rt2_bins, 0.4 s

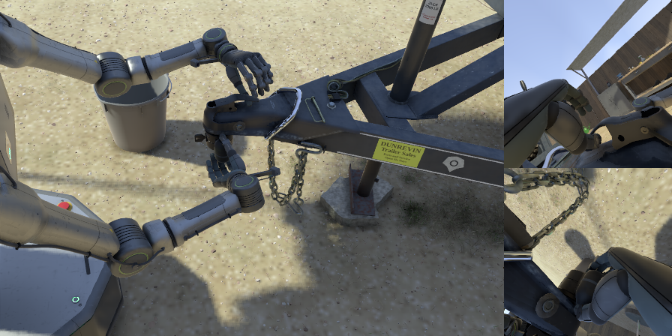R 654 118 410, -7 97 25, 6 26 -96, 65, tips 17 16 148, 24 100 149, 4 98 149, -15 92 145, -33 95 130. L 745 143 557, 17 -82 -54, -10 53 -84, 50, tips 19 -20 148, 25 -87 149, 5 -87 149, -15 -89 145, -33 -91 130. Camera 327 -973 1462, 25 66 -71, 94 -33 3

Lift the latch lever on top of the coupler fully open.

0 128 128 128 128 128 128 142 128 128 128 128 128 128 128 128 128 128 128 128 128 128 128 133 129 153 113 125 129 159 127 126 128 128 128 128 128 128 128 128 128 128 128 128 128
